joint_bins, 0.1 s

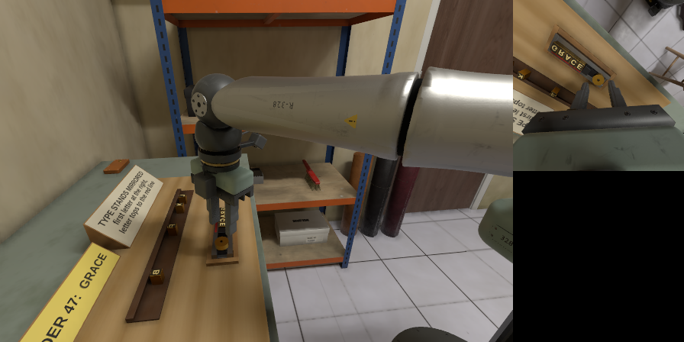R joints -27 79 -84 72 -100 -86 92, 687 -87 93, 5 0 -100, -69 72 -4, 36. Torso joints 522. Camera 653 271 376, -8 -89 -44, -99 10 -2

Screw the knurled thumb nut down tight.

121 124 127 147 136 138 87 90 128
